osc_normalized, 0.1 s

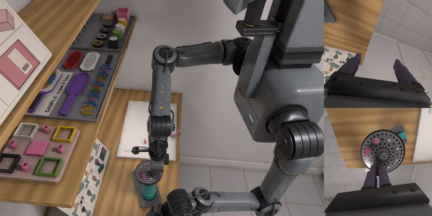R 423 59 217, -1 -1 -100, -9 -100 1, 12. L 478 301 204, 47 6 -88, -2 100 6, 94. Base. Camera 514 698 1175, -11 -73 -67, -99 12 4

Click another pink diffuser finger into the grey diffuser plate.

[-0.001, -0.005, -0.023, 0.004, -0.012, 0.000, 0.99, 0.000, 0.000, 0.000, 0.000, 0.000, 0.000, -1.00, 0.000, 0.000, 0.000]
